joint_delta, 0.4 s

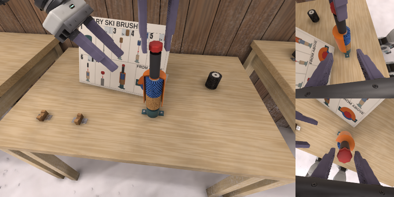R joints 114 -2 -87 54 -71 105 -137, 496 25 299, 0 0 -100, 28 -96 0, 50. L joints 96 51 -80 89 -56 80 130, 495 141 252, 0 -64 -77, -100 0 0, 62. Torso joints 260. Camera 148 8 486, 66 7 -75, 11 -99 0

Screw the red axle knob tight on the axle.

R500499500498500501491480
